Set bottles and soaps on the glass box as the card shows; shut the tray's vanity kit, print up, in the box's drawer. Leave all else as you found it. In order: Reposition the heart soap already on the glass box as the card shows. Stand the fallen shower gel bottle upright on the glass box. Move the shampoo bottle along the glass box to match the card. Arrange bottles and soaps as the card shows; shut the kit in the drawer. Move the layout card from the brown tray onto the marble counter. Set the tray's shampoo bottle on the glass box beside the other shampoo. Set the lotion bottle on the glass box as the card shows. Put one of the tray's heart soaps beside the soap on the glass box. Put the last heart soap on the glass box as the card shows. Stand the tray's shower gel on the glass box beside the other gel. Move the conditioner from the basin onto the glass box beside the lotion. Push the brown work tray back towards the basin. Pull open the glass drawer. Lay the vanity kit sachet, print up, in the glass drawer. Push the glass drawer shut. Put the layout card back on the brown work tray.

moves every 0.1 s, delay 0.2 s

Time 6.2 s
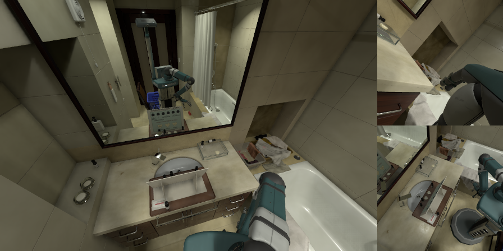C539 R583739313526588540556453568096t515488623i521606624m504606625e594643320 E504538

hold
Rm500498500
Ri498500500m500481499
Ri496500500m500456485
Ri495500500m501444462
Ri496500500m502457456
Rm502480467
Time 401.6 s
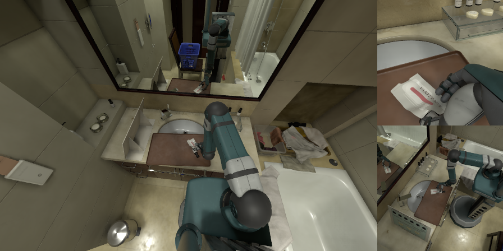C555 R515737360439576520561530573043t518517624i521578625m504572623e529603338 E508555

Rt483511497m496532503
Rt483510497m496534503
hold
Rt482509497m496536502
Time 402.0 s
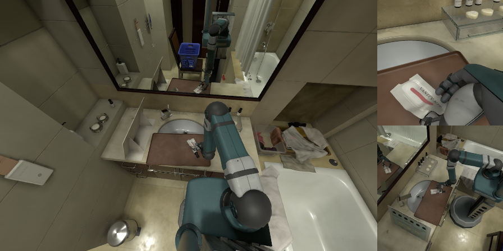C555 R515737360439576520561530573043t518517624i521578625m504572624e529603338 E508555

Rt482509497
Rt481509497m496537501
Rt481509497m497538501
Rt481508497m497539501
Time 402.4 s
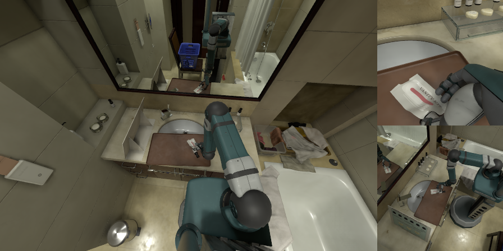C555 R515737360439576520561530573043t517517624i521578625m504572624e529603338 E508555

Rt481508497m497540501
Rt480508497m497541500
hold
Rm497542500
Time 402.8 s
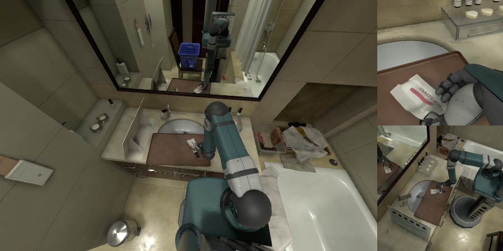C555 R515737360439576520561530573044t516516624i521578625m504573624e529603338 E508555

hold
Rt480508496
Rm496541499
hold
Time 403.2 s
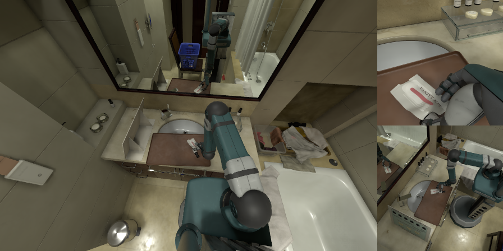C555 R515737360439576520562531573045t516516624i521578625m504574624e529603338 E508555

Rt481508497
R503515501t483509497
Rt484509498
hold
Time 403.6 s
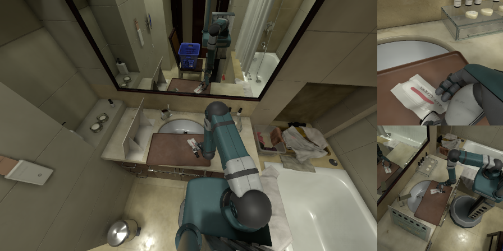C555 R515737360439576520561531573048t514513624i521578625m504575624e530603338 E508555

Rt485510498
hold
Rt486511498
hold
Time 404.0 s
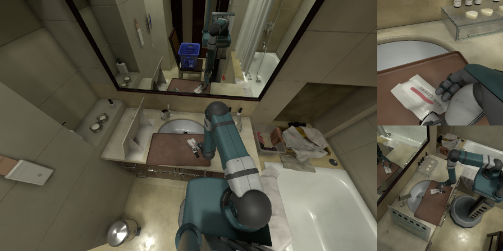C555 R515737360439576520561530573048t514513625i521578625m504575624e530603338 E508555

Rt487512498
Rt488512497
hold
Rt488512497
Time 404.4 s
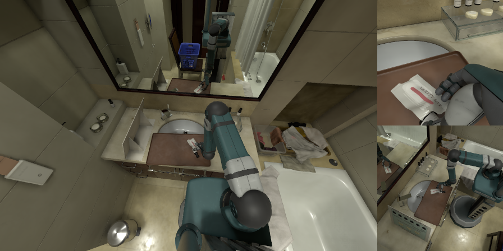C555 R515737360439576520561530573048t514514625i521578625m504575624e529603338 E508555

Rt489511498
Rt489511498
hold
Rt489511498
